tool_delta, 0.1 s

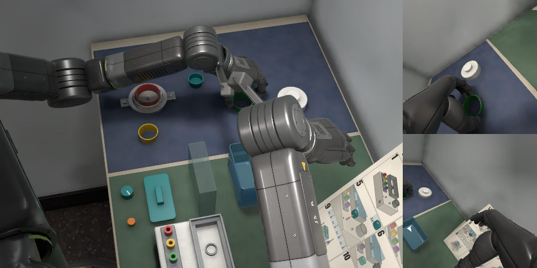R 178 726 441, 0 100 0, 86 0 51, 96, tips 15 -12 123, 21 106 124, 4 106 125, -13 107 122, -28 104 102. L 114 970 765, 0 100 0, -94 0 -35, 45, tips 15 -14 124, 24 -74 126, 6 -75 125, -10 -40 61, -21 -40 55. Base. Camera 995, 1 82 57, 100 -2 0

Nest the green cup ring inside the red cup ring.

R500500500500500500500 L500501493500500500485t501493499i500503499m500502500r500499499l500500499 B500500500
